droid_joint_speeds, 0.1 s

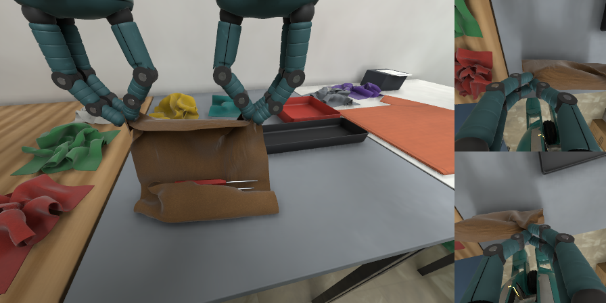R joints 85 49 -64 117 -90 95 7, 373 -92 169, -1 0 -100, -21 -98 0, 0, tips 0 -7 146, 12 4 147, -12 4 147. L joints 103 48 -86 108 -81 78 -20, 404 67 168, 0 0 -100, -17 -99 0, 0, tips 0 7 145, 12 -4 146, -12 -4 147. Torso joints 481. Base. Head -12 38. Camera 193 -18 249, 77 -17 -61, -21 -98 0

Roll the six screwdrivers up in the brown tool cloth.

[0.01, 0.01, 0.02, 0.13, 0.03, 0.01, 0.12, 1.00, 0.000, 0.000, 0.000, 0.000, 0.000, 0.000, 0.000, 0.000, 0.000, 0.02, 0.04, 0.02, 0.15, 0.00, 0.00, 0.11, 1.00, 0.000, 0.000, 0.000, 0.000, 0.000, 0.000, 0.000, 0.000, 0.000, 0.000, 0.000, 0.000, 0.00, 0.00, 0.00]
